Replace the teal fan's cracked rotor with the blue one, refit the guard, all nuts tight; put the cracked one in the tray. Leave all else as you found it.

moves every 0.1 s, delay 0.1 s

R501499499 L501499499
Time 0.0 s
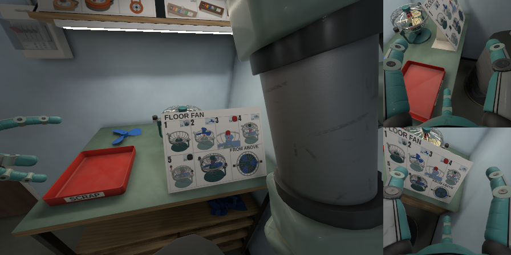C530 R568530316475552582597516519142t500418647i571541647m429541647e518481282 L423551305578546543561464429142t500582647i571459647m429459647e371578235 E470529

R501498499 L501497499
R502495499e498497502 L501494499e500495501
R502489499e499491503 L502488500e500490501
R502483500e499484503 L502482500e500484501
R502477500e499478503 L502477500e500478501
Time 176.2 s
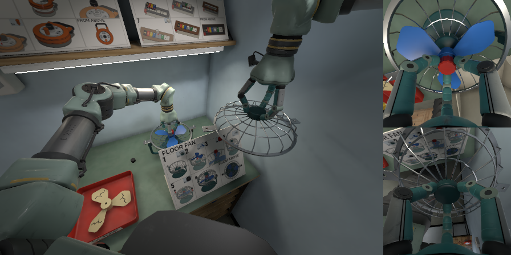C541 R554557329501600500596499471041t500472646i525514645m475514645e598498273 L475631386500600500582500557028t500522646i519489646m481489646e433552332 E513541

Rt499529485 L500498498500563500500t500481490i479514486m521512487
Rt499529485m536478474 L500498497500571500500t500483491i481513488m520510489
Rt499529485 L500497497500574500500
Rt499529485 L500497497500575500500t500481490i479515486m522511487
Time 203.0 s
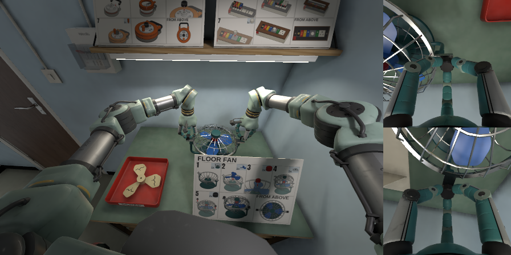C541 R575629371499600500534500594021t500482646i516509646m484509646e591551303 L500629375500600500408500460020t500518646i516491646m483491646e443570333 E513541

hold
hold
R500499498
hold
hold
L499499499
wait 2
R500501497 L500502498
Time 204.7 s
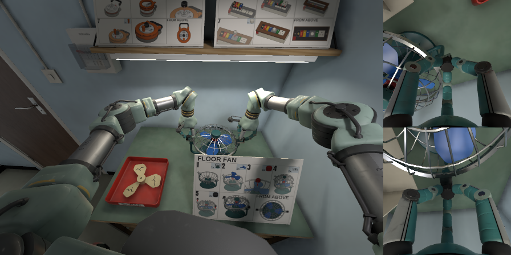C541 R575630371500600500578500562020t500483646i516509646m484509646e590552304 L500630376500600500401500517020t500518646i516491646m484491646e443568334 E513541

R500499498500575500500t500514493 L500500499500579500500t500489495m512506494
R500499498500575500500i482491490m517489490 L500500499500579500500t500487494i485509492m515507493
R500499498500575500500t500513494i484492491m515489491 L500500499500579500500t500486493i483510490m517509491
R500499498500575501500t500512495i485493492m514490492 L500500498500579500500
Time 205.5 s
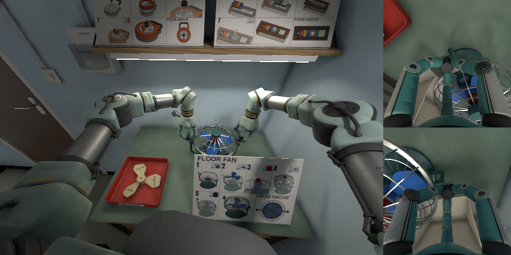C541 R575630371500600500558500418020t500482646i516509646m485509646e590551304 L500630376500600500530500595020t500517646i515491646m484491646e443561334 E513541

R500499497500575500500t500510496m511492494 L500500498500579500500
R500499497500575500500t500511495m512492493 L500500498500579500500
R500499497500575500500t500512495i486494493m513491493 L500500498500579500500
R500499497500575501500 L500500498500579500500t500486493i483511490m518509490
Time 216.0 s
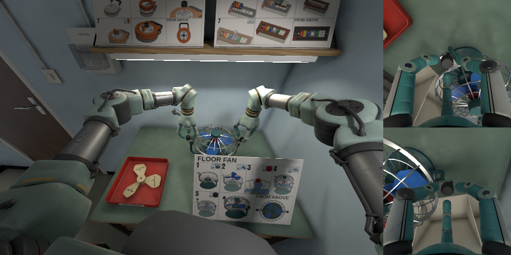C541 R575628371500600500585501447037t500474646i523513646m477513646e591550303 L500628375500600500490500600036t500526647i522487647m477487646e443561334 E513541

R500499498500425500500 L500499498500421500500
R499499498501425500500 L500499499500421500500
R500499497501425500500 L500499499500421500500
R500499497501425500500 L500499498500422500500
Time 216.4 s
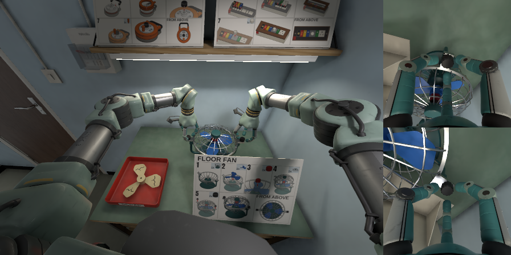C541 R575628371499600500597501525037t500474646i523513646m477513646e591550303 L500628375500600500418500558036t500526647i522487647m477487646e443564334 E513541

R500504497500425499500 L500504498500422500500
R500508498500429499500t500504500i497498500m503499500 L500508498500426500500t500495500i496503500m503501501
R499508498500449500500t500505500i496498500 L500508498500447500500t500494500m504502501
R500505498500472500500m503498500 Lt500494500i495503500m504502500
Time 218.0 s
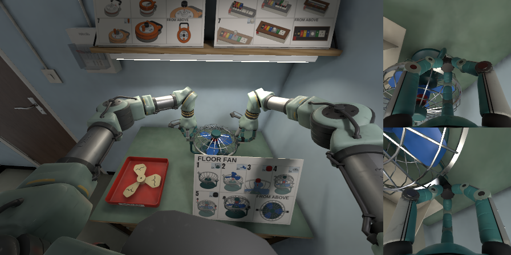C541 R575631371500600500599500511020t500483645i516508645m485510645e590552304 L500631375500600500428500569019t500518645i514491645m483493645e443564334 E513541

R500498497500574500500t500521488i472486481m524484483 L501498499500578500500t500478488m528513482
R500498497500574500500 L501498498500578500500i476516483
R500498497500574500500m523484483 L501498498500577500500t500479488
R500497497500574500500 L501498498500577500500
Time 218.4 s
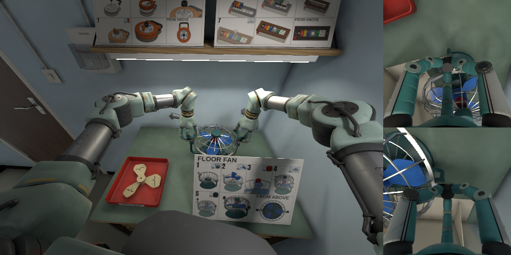C541 R575631371499600500577500436020t500483645i516508645m485510645e590551304 L500631375500600500504500600019t500518645i514491645m484492645e443560334 E513541

R500497497500574500500 L501498498500577500500t500479489i477516484m527513483
R500497497500574500500 L501498498500578500500
R500497497500574500500 L501498498500578500500
R500498497500574500500i471486480 L500498497500578500500
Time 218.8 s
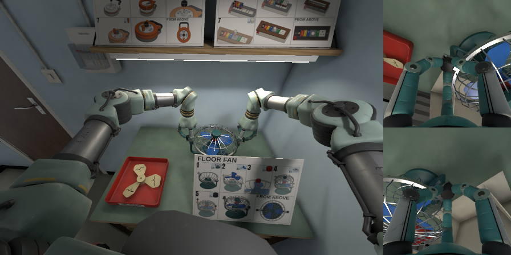C541 R575631371500600500507500400020t500483645i516508645m485509645e590551303 L500631375500600500577500564019t500517645i515491645m484491645e444557334 E513541

R500498497500575500500 L500498497500577500500t500481490i478516484m525513484
R500498497500575500500 L500498497500577499500i478516485m524512485
R500497497500575500500 L500498497500577500500t500482490i479515485
R499497497500574500500 L500498497500577500500t500482491i479515486
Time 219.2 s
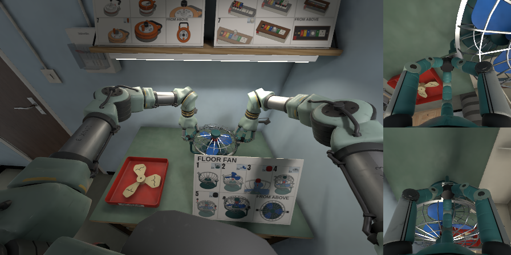C541 R575631371500600500433500426020t500483645i516508645m485509645e590550303 L500631375500600500599500485019t500518645i515491645m484491645e444554334 E513541

R499497497500574500500 L500498497500577500500
R499498497500574500500 L500498498500577500500
R499498497500574500500 L500498498500578500500i480515486m523511486
R499498497500571501500 L500498498500574500500t500483491
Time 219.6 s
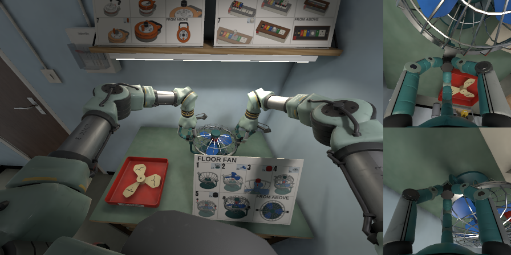C541 R575631371500600500400500497020t500483645i516508645m485509645e589550304 L500631375500600500555500417020t500518646i515491645m484491645e445552334 E513541

R499497497500552501500 L499498498500554500500i481514487m522511487
Rt500516491i478490486m518487488 L499498498500531500500t500487494i485511491m517508491
R500497497500513500500t500506498i492496497m507495497 Lt500495498i495504497m506503497
Rt500499500i501500500m500501500 L499497498500505500500t500501500i501500500m499500500
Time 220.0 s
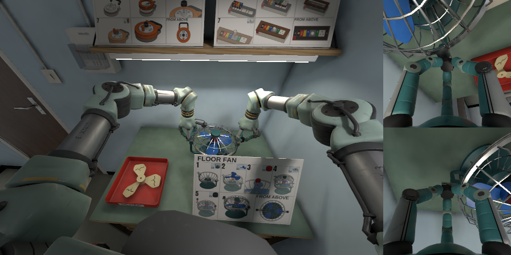C541 R575631371499600500413499549020t500483645i516508645m484509645e589550304 L500631375500600500502500400020t500518646i515491645m484491646e445551334 E513541

R500497497t500498500i502501500m499501500 Lt500502500i502499500m499499500
Rt500497499i502502499m498501499 Lt500503500i503499500m498498500
Rt500497499i503502499m497501499 Lt500504500i503499500m497498500
Rm497501500 Lt500505500i505498500m496497500
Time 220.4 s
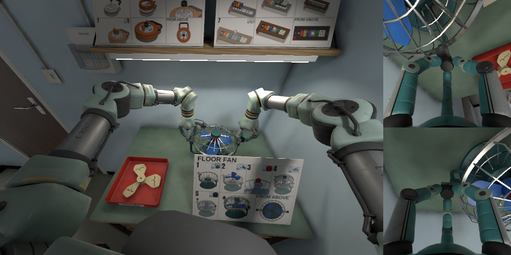C541 R575630371500600500414500551026t500479645i518510645m482511645e590550304 L500630375500600500499500400026t500521646i518489646m481489646e445551334 E513541

Rm498501500
Rm500501500 Li504498501
R500498498500496500500i501501501m501500500 L501498499500496500500t500501500i504498501
R500494498500477500500 L501494499500477500500m499500501e504506501
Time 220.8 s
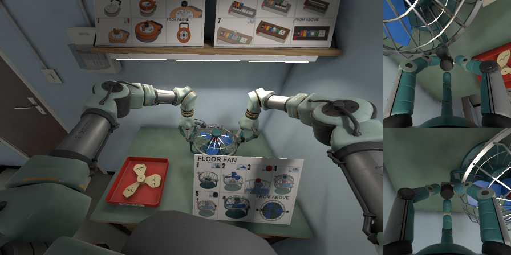C541 R575630371500600500414500551030t500477645i520511645m480512645e590550304 L500630375500600500500500400034t500525646i521488646m478487646e446551334 E513541

R500490498500456500500 L501491499500456500500i504498501
R500490498501438500500t500498501m499500501 L500491498500439500500i502499501
R500493498501430500500t500497501i501501500m498501501 L500493498500430500500i500500501
R499496497500427500500t500497501m497501501 L500496498500427500500i499500500
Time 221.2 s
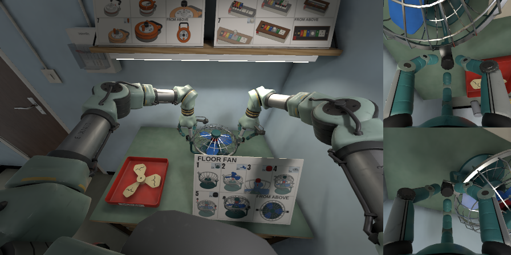C541 R575628371499600500400499507031t500477645i521511646m480512645e590549303 L501628375500600500544500410037t500526646i524486647m477487647e445552334 E513541

R500498497500426499500t500498501i502501501 L500498498500426500500
R500499497500425499500i501501501m498501501 L499499499500426500500
R500499498501425500500 L499499499500425500500
R500499498500425500500 L499499498500425500500
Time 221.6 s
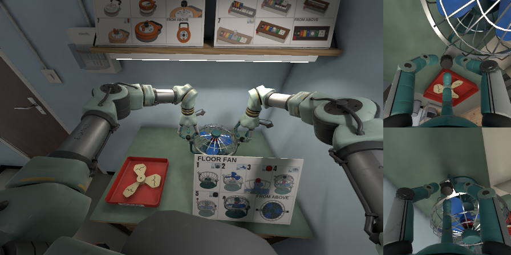C541 R575628371500600500426500433036t500474646i523513647m478513646e590549304 L501628376500600500595500469037t500526646i523486647m477487647e444554334 E513541

R500499497500425500500 L500498498500425500500
R500498497501425500500 L500498498500426500500
R500498497501425500500 L500498498500426500500
R500498498501425500500 L500499498500425500500
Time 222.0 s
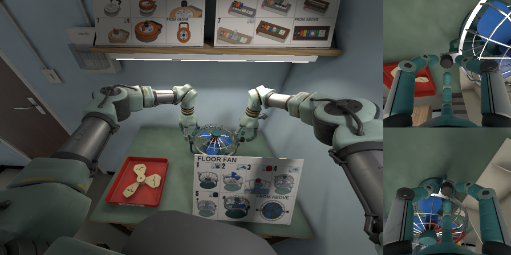C541 R575628371500600500498500400036t500474647i523513647m477513647e591550303 L501628375500600500588500548037t500526646i523486647m477487647e444556334 E513541

R500498498500425500500 L500499498500425500500
R500499498500425500500 L500499498500425500500
R500499498500425500500 L500499499500426500500
R500499497501426500500 L500499498500426500500
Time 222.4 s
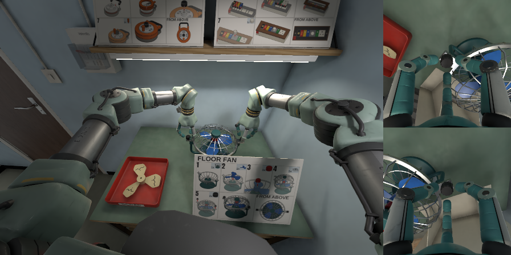C541 R575628371499600500572500430036t500474647i523513647m477513647e590550304 L501628375500600500525500597037t500526646i523486647m477487647e443558334 E513541

R500498497501426500500e498506501 L500498499500426500500e504514500
R500498497501425500500 L500498498500425500500
R499499497500426500500 L500500498500428500500
R499504498500433499500 L500504498500441500500
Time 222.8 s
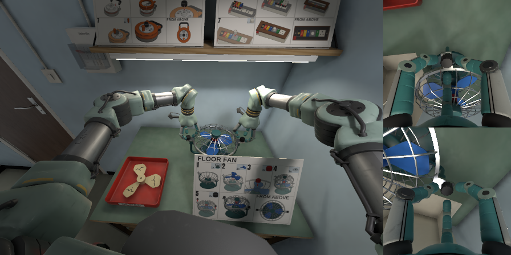C541 R575628371499600500600501504036t500474647i523513647m477513647e591550303 L501628376500600500447500585037t500526646i523486647m477487647e443562334 E513541

R499509498500444500500t500504500i496498500m504498500 L500509498500457500500t500497501i496503500m504502500
R500509498500464500500t500505500 Lt500496501m505503500
R500505497500482500500t500505500i495497500m504497500 L500505498500490500500t500496500i495503500m505503500
R500501498501495500500t500501499i498499499m502499499 L500502499500498500500t500499500i499501500m501500500
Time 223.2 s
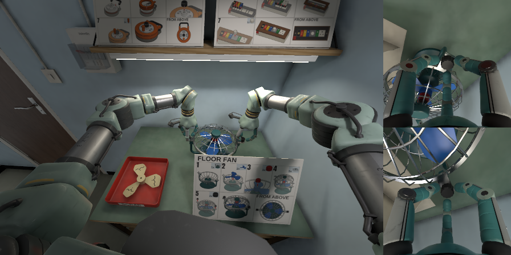C541 R575630371500600500582500557029t500478647i520511647m480511647e591553304 L501630375500600500415500553029t500523647i520488647m481489647e443565334 E513541

R500499497501501500500t500510496i487492494m513492494 L500500498500502500500t500489496i487508494m512507494
R501498498500503500500t500502500i498499500m502499500 L500500498500504501500t500478489i474515483m525514484
R500498498500507500500t500512495i484491492m515491492 L500499498500507501500t500471482i465520472m534519473
R500498498500525500500t500524486i469483477m530483478e492502503 L500499498500522501500t500474484i469518476m531517476
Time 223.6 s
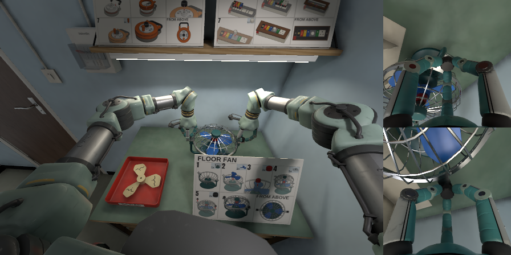C541 R575630371500600500582500558023t500481646i517509646m483509646e591552304 L501630375500600500416500554019t500518646i516491645m485492645e443565334 E513541

R500499497500546500500t500530480i464479468m536480468 L500499498500538500500t500476486i471517478m529516478
R500498497500563500500t500525484i468482474m532482474 L500499498500552500500t500477487i472517479m529514479
R500498497500570500500t500524486i469484477m529482477 L500499498500558500500i473518480m529513480
R500497498500573500500i468484476 L500498499500560501500t500478488i474518481
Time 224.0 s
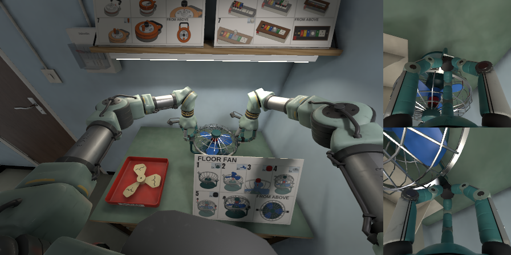C541 R575631371500600500599500513019t500483645i516507645m486510645e590552304 L501631375500600500444500583019t500518645i514490645m485493645e443563334 E513541

R500497498500574500500t500525485i466484474m530480476 L500498499500561501500
R500497498500575500500 L500498499500561500500
R500498497500575500500 L500498498500561500500
R500498497500575500500 L500498499500561500500t500479488i474517481m528513481
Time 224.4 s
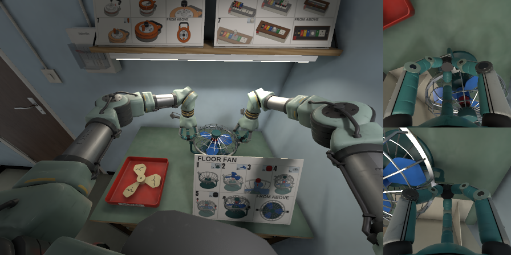C541 R575631371500600500578500438019t500483645i516508645m485509645e590552304 L500630375500600500506500600019t500518645i515490645m485492645e443560334 E513541

R500498497500575500500t500524486i467484475m530481476 L500498498501562500500
R500498497500575500500 L500498499501562500500t500479489i475517482
R500497497500575500500 L500498499501562500500m527514481
R500497497500575500500 L500498499500561500500i474517481
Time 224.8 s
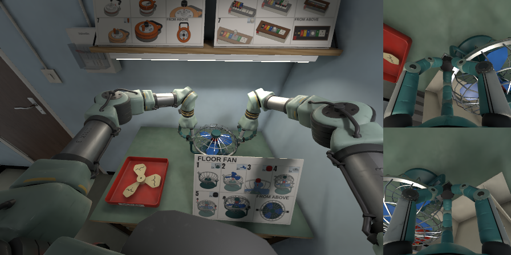C541 R575631371500600500509500400019t500483645i516508645m485509645e590552304 L500631375500600500567500574019t500518645i515490645m485492645e444558334 E513541

R500498497500575500500m529480477 L500498499500561500500
R500499497500575500500i467486476m527479477e493502503 L500498499500561500500t500480489i475517482m527513482
R500498497500575500500t500523486m528481478 L501498499500561500500
R500498497500575500500i468486477 L501498499500561500500t500481490i476516483m526513483
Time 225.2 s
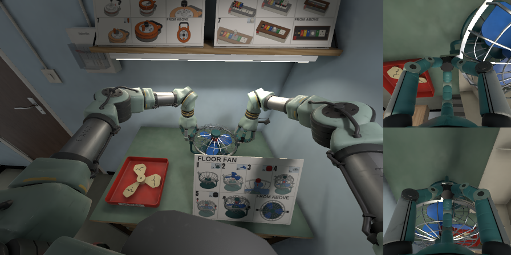C541 R575631371500600500434500425019t500483645i515508645m485509645e590551304 L500631375500600500599500517019t500518645i515490645m485492645e445556334 E513541

R500498498500575500500i469485477 L501498499500561500500
R500498497500575500500 L501498499500562499500
R500498498500575500500 L501498498500562499500
R500498498500575500500 L501498498500562500500i477516484m526512483
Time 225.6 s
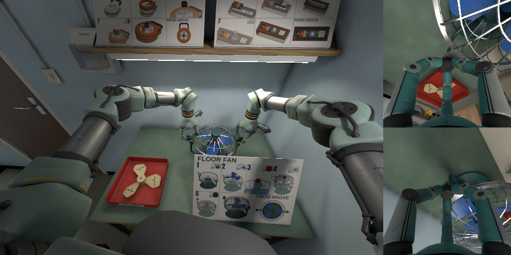C541 R575631371500600500400500497019t500483645i515508645m485509645e590551304 L500631375500600500588500452019t500518645i515490645m485492645e445554334 E513541

R500498498500573500500 L501498498500560500500
R500498497500564500500 L501498498500555500500
R500498497500554500500 L501498498500548500500t500482490
R500498497500546500500i467488476m528480477 L501498498500543500500i478516484
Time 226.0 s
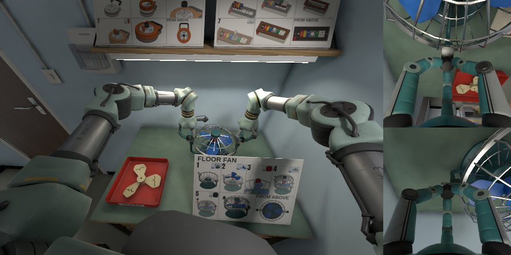C541 R575631371500600500425500566019t500483645i516506645m486510645e590551304 L500631376500600500543500410019t500518645i515490645m485492645e446553334 E513541

R500498497500542500500 L501498498500541500500m526511483
R499497497500540500500m526479479 L501498498500540500500t500481490i478517484m527511483
R500497497500538500500t500518491i475489484m522484485 L501498498500538499500t500485493i483513489m521509488
R500497497500530500500t500506497i490496496m508494496 L501498498500530499500t500495498i494505497m508503497
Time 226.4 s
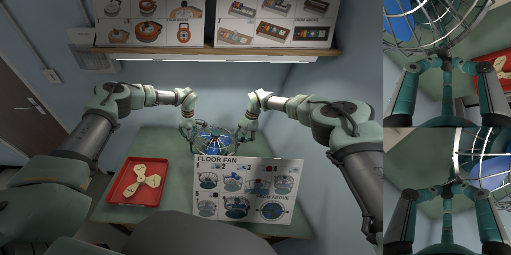C541 R575631371499600500463500593019t500483645i516508645m485510645e590551304 L500631375500600500499500400019t500518645i514489645m484493645e446552334 E513541

R500497498500520500500t500499500i500501500m499500500 L500498498500520500500t500501500i502501500m501498500
R499497498t500498500i501502500m497499500 L500498498t500502500i505501501m500496500
Rt500497500i501503500m496499500 L500498498500505501500t500502499i506500500m499496499
Lt500502499m499497499
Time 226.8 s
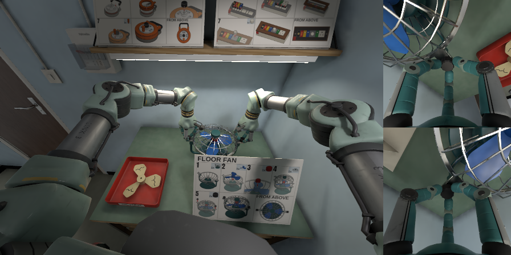C541 R575631371499600500484500599025t500480645i518508646m484512646e589551304 L500631376500600500478500402024t500521646i513486646m482492646e446551334 E513541

Li505501500m499498500
Li506501500
L501500497i507502501
Li507502501
Lt500499500i507502502
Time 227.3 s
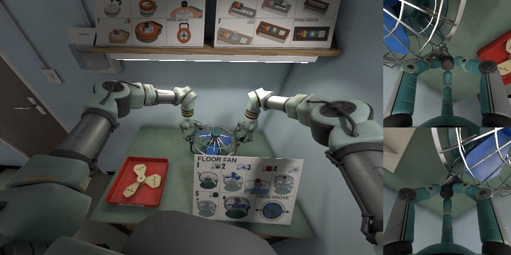C541 R575631371499600500484500599027t500478645i519509646m482511646e589551304 L501630376500600500476500403027t500523645i516488644m481490646e446551334 E513541

R501498497t500499500i501501500m499501500 L501500497500499500500t500501500i508501502m499500500
R501494497501494500500 L501496497500493500500i509500502
R501490496501486500500 L501493497500485500500
R501490497501470500500t500499500i502502500m498501500 L501492497500478501500i506497501
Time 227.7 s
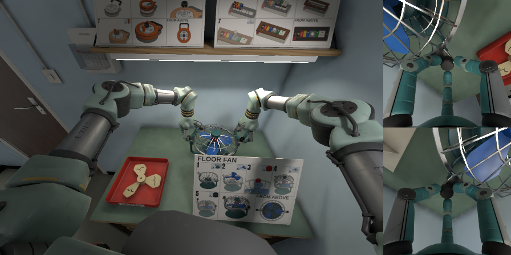C541 R575630371499600500479500598029t500478645i520510646m481512646e590550304 L501630375501600500482500402030t500523645i522491645m480490646e446551334 E513541

R501493497500456499500t500497501i503503501m497501501 L501494498500474501500i504497501
R500496497500445499500m497501501 L500497498500472500500i500497500m499499500
R500499498500441500500t500497501 L500499498500472500500t500501501i498498500m498498500
R499503498500445500500i501501500m498500500 L499504498500472500500t500502501m498498501
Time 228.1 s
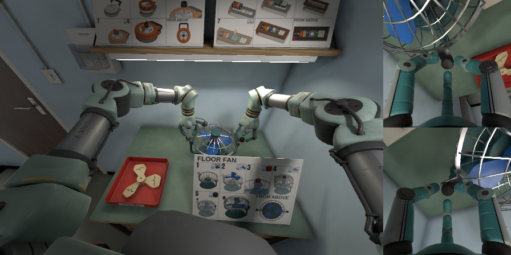C541 R575628371500600500433499574035t500475646i522512647m478513646e590549304 L501628375500600500511500401034t500524645i524487646m479489646e445550334 E513541

R500508497500454500500t500503501i496498500m503498500 L499508498500473500500t500499501i497501500m503500501
R500508497500471500500i495498500 L500508498500481500500t500497501i497502501m503501501
Rt500505500i495498500m504498500 L500505498500491500500t500496500m504502500
R500501498500496500500i498499500m502499500 L500501498500499500500t500496500i496502500m503502500
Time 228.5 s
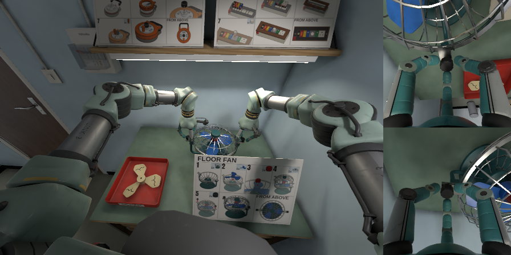C541 R575631371499600500410499543028t500478647i518511647m481511646e590551304 L501631375500600500533500406029t500522647i521488647m481489647e446552334 E513541

R500499497500501500500t500511496i488493494m512493495 L500499498500502500500t500499500i498501500m501500500
R500499497500504500500t500521489i474485483m526485484 L500499498500503500500t500491496i488507494m512507494
R500499497500505500500t500525486i469482477m530482478 L500499498500505500500t500481490i475514484m526515483
R500499498501509500500t500522488i472484481m528484480 L500499498500509500500t500473483i467519474m535520472
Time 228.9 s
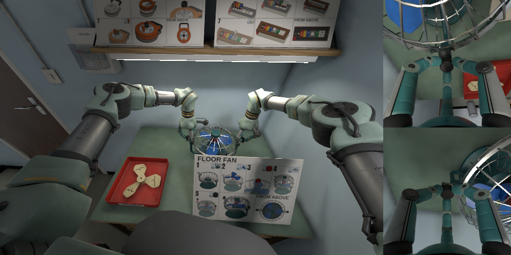C541 R575631371499600500410499545020t500483645i515509645m483509645e590551304 L501631375500600500531500405021t500517645i516491645m483491646e446552334 E513541

R500498498501513500500t500520489i474485482m527486482 L500498498500513500500t500480489i474515482m529516480
R500498498500517500500 L501497498500517500500t500483491i477513485m526513483
R500498497500518500500t500515492i480489488m520489488 L501497499500518500500t500487493i482511489m521509488
R500498497500516500500t500505498i492497497m506495497 L501497499500516500500t500495498i494504497m508503497
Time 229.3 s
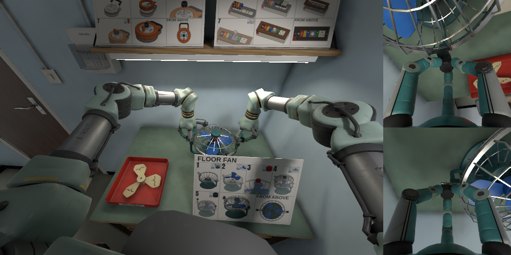C541 R575631371499600500419499558020t500482645i516507645m485510645e590551304 L501631375500600500515500401020t500517644i515490645m482493645e446552334 E513541

R500497497500512500500t500499500i499502500m498499500 L500496498500512500500t500501500i502501500m501499500
Rt500498500i500503500m497499500 Lt500502500i504501501m500498500
Rt500497500i501504500m496499500 Lt500502499i505501500m499498499
Rt500497500m497500500
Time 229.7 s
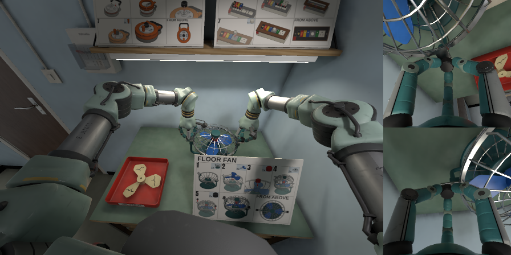C541 R575631371499600500425499566025t500480646i518508646m482511646e590551304 L501631375500600500505500400025t500519645i516488645m480491646e446552334 E513541

Ri501504500
Li503501500
Ri501503500
Ri501503500 Li504501500
Li504501501
R499498498i502504500 L500498498
R499494498 L500492498i505501501
R499486497t500498500i505505501m498501500 L500483498501500500500t500503501i508500502m497498501
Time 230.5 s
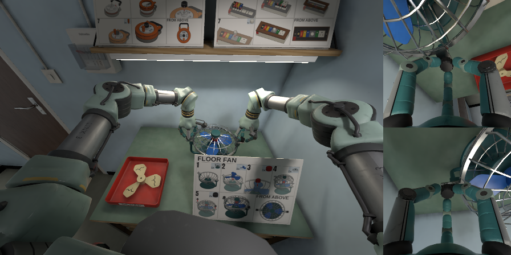C541 R575630371499600500425499566029t500478646i518511645m480511646e590551304 L501630375500600500505500400026t500520644i519489644m480491645e446551334 E513541

R500473497502498499500t500497500i507505501m497501500 L499467497504500499500t500505502i509498502m497496501e493486498
R501459497505494499500t500494500i506502501m495503500e506471492 L495451495508500499500t500508502i505496502m495495501
R500445496512487498500t500494501 L484438488515500498500t500508502i503496501m495495501
R498435496517480496500t500494501i503500501m495503501 L470433480520500497500
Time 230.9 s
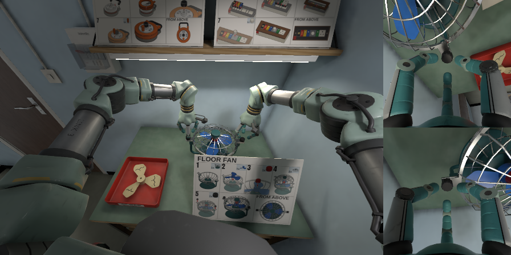C541 R575620371500600505421497562041t500472646i525515646m476513646e593542301 L499618374501600507505507400041t500527646i526486647m475486646e440543332 E513541

R496428496521475494500t500495501i503501501m496503501 L453442470523500497500t500506500i503497500m495497500
R494426498523473492500t500495500i504502500m496503500 L441457462525500496500m497498500
R493426501524472491500t500496500i504502500m496503500 L435476459525500496500t500506500i505497500m495497500
R491429505524472489500t500497500 L438489461525500496500t500504500i503498500m497498500
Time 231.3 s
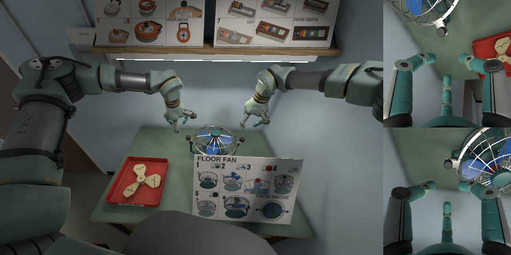C541 R574597372503596529407492536051t500466647i529517647m472517646e601525292 L483602366504594533506533406051t500534646i529483647m471483647e415533323 E513541

R490434507523473487500t500496500i504502500m496502500 L452497468522500496500t500511500i509494500m491494500
R490442508523474485500t500496500i504502500m496502500 L468501476519500497500t500517500i515491500m485491500
R493456506520478485500t500489500i510506500m490506500 L483500485513500498500t500515500m486492500
R496469503517481487500t500484500i514508500m486508500
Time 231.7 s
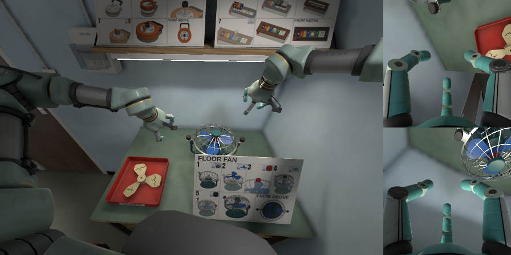C541 R572578376505585553400502507063t500460647i534519647m466520647e605515285 L470602359508584553508553415082t500550647i542476647m458476647e399536314 E513541

R499482500512488491500
hold
hold
hold
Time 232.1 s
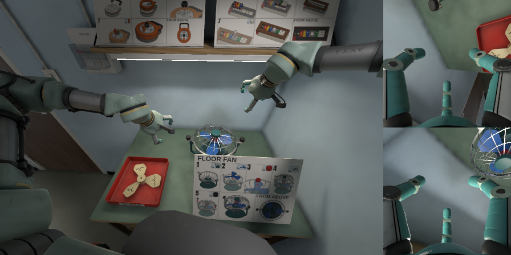C541 R571574376506579562400509497089t500447647i545526647m455526647e605513282 L469602358508583555508555417089t500553647i545474647m454474647e397536313 E513541

hold
hold
hold
hold
